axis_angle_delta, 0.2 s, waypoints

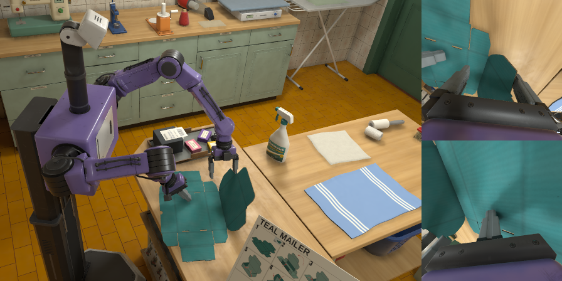R 430 82 866, 61 14 -78, -76 -17 -62, 0. L 566 167 947, 10 -28 -95, 94 34 0, 94. Base. Camera 495 -1104 2111, 0 79 -62, 99 7 9

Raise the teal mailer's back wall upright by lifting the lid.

right position: 0.3 0.0 -0.8; rotation: -0.28 0.90 -0.35 0.6
left position: -0.9 0.1 -0.1; rotation: -0.23 -0.10 -0.97 7.4
base: 0.0 0.0 0.0
